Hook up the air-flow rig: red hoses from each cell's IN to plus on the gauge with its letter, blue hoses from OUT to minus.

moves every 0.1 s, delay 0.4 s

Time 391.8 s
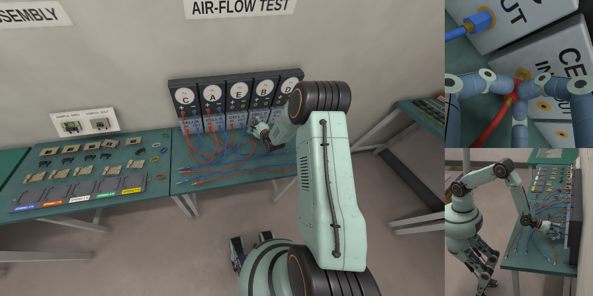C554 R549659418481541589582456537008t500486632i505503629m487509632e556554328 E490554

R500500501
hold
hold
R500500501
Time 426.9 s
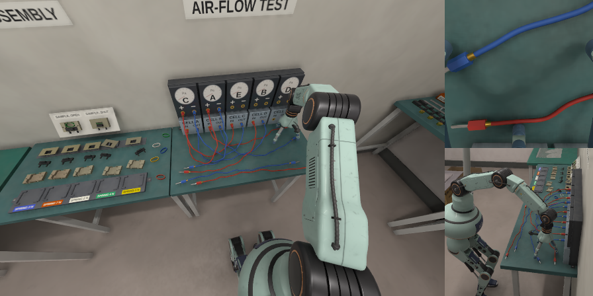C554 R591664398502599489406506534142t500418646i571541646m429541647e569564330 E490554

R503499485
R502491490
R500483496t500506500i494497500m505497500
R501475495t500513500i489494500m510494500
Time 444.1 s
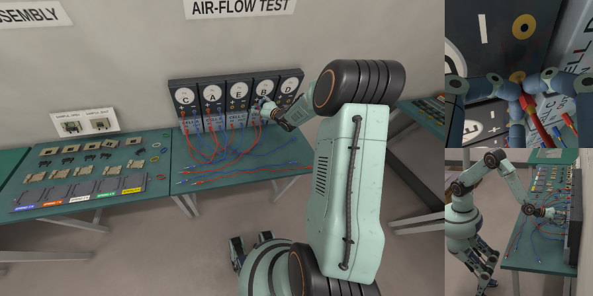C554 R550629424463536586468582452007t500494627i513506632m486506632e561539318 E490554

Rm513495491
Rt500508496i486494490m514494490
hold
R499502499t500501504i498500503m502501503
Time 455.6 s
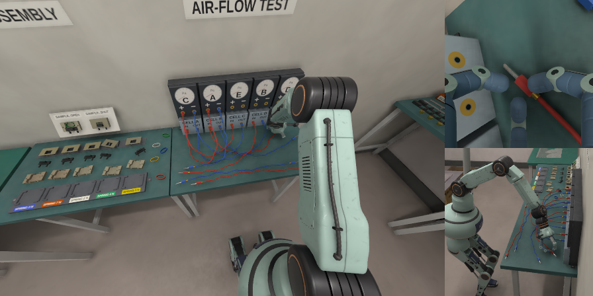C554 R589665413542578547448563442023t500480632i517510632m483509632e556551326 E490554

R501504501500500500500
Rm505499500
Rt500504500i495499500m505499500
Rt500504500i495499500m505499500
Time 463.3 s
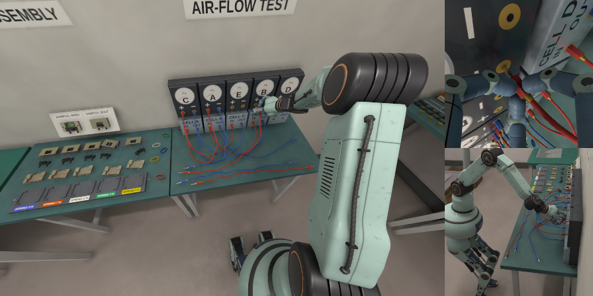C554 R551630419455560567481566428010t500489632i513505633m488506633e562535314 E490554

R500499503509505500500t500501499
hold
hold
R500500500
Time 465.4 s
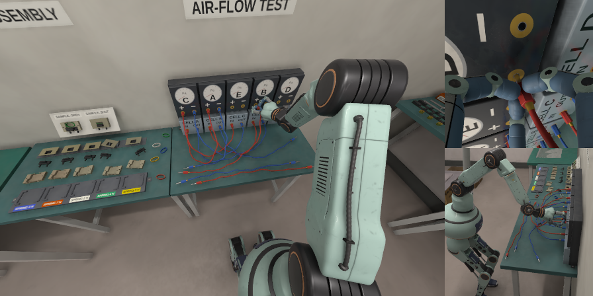C554 R550629422462536585468581452008t500493628i513505632m487505632e561538317 E490554

R499499505i482492486m519492486
R499499506t500505497
R499499507
R499499508i481491485m519491485
R499499507t500502500
Rt500504499i484493488m516493488
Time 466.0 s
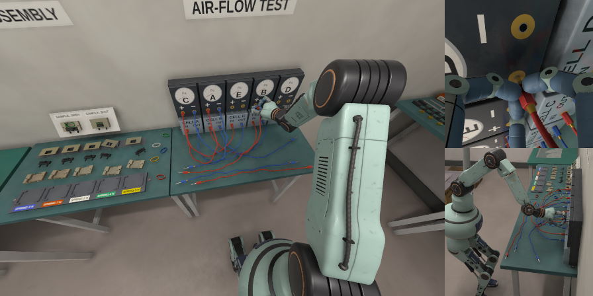C554 R550629423462536585468581452007t500494627i513505632m487505632e561539318 E490554

hold
Rt500499505i498501504m502501504
Rt500500504
Rt500501504i497501503m503501503
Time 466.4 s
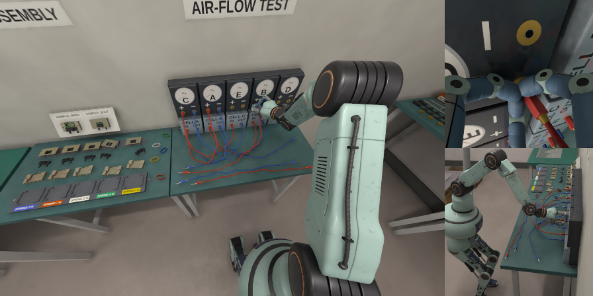C554 R550629425462536586468582452000t500494628i508502629m492502629e561539318 E490554

R499502499t500503501i495499499m505499499
R498507496501501499500t500501499i494498496m506499496
R496510492503502499500t500502499i493498496m507498496
R497509487503503499500
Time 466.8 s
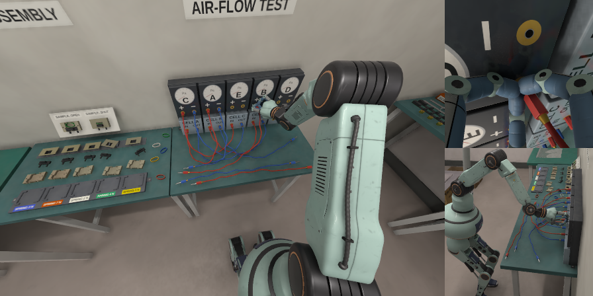C554 R550629425462536585468581452001t500493631i509503634m491503634e561539318 E490554

R499507482502504498500i492501496
R501505477502505497500t500505497i490501494m510501494
R501502478502504497500t500507495i487500492m512500492
R502497488t500504497i489498493m511498493
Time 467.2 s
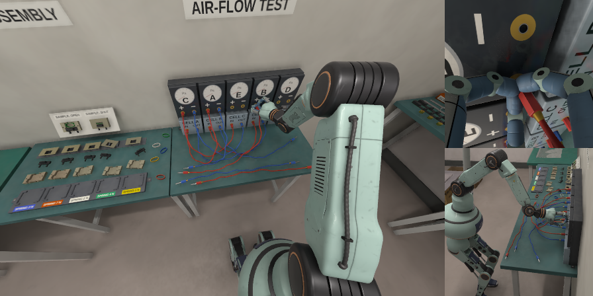C554 R549630424464533587468583455002t500492633i510499635m490500635e560540318 E490554

Ri489498493
Rt500503498m510498494
Ri490499494
R500500500
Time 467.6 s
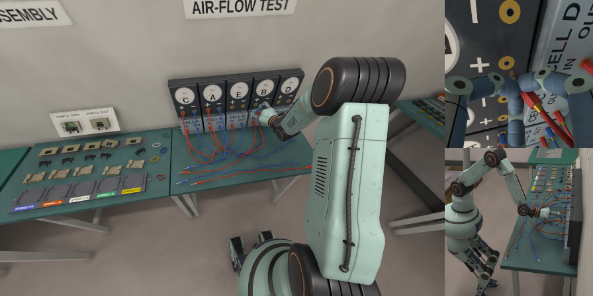C554 R550631416471532590468586459001t500494632i510501635m490502635e559537317 E490554

hold
Rt500502499i491499495m509499495
Rm508499495
R500500499499500500500
R501500495497499501500
R501499493495497501500
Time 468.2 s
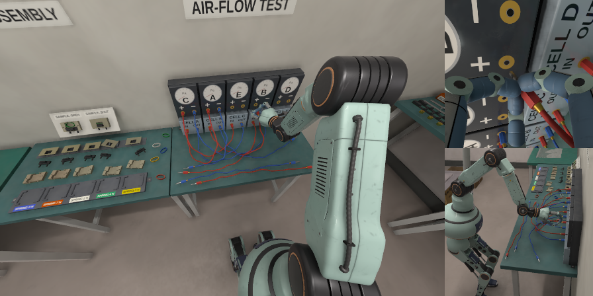C554 R550631416471532590468586459002t500494632i510502635m490502635e559537316 E490554

R501499495492494502500
R501499497489492502500
R502498498486491500500
R501497498485491497500
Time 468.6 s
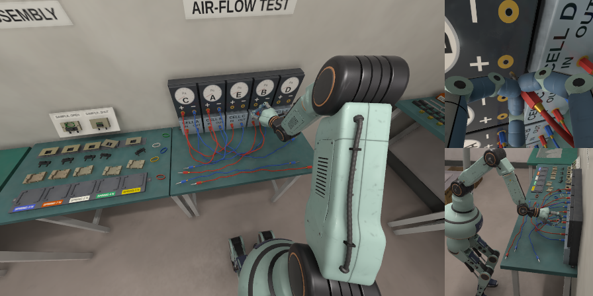C554 R550632415470533589468585458002t500494632i510502635m490502635e559536316 E490554

R501497498486493494500
R502497499487495492500
R501497499489497491500
R501497500492498491500
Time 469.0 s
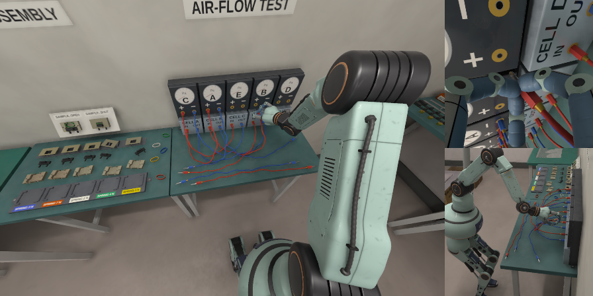C554 R550631413461546580472577442002t500494632i510502635m490503635e561533313 E490554

R500497500495499493500m507498496
R500498500497499496500
hold
hold
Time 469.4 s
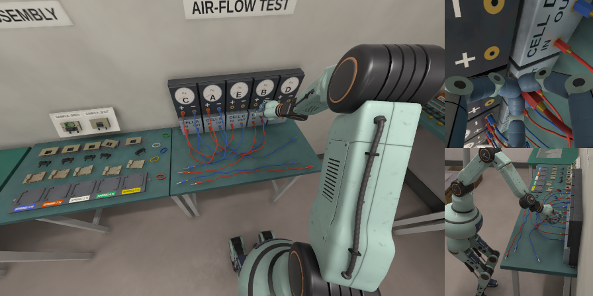C554 R551630412461563567484567427001t500494632i509502635m491503634e560530310 E490554

Rt500501499i494499496
Rm506498497
R500500496499500500500
R502500487498502500500m506499496
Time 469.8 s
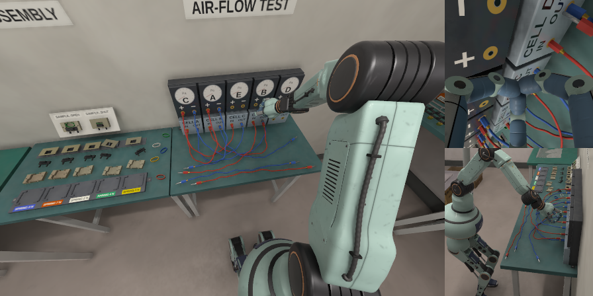C554 R551629412465569563490564424000t500494633i508503635m492503634e559529309 E490554

R506501480497504499500m505499496
R512505477495508498500
R518511478493511496500
R522515483493514495500t500501499
R524518489494515494500
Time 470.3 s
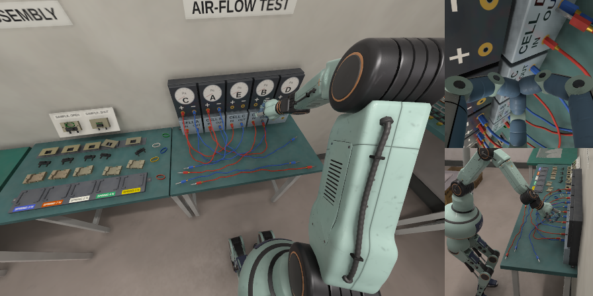C554 R552630409466570563488563423000t500494633i508503634m492503634e559528307 E490554

R524519492494516494500t500500499
R523518495495516493500m505499497
R523518498496516492500
R522519501496516493500i495499497
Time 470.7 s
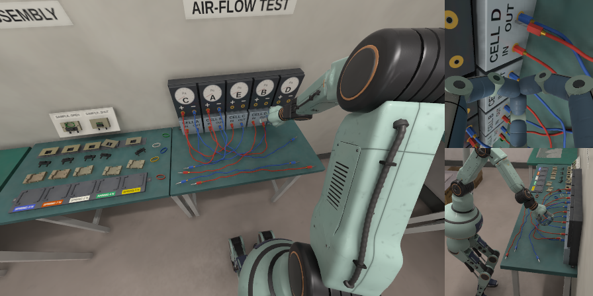C554 R561635400481577561477557421000t500494632i508503634m492504634e559524303 E490554

R522519505497516492500
R522519510498516492500
R522519514499515492500
R523520517500515491500
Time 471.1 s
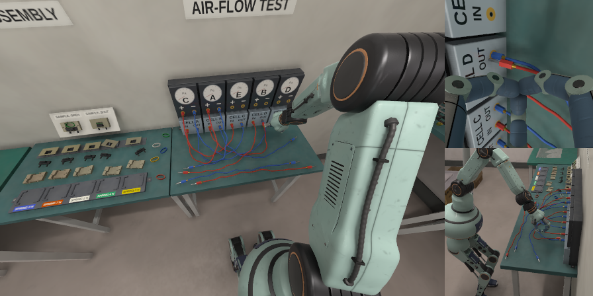C554 R572642399503582558464555424000t500493632i508503634m493504633e558526306 E490554

R523523519501515491500
R521526520502514492500
R517529516501510495500
R511527511500505497500
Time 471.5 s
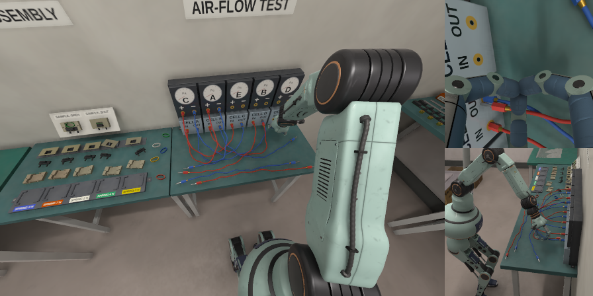C554 R582651403525581552454558432000t500493632i507503634m493504633e557533313 E490554

R505522505
R501515502499500500500
R500507500499500500500
R500502500
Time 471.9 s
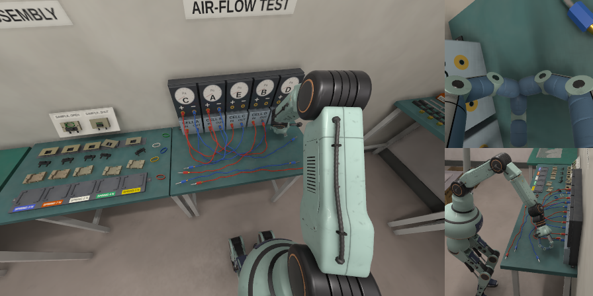C554 R591662409541578547448563442000t500493632i507503634m493504633e557546323 E490554

hold
hold
Rt500500499i496500497m503499497
Rt500494500i502503498m498503498
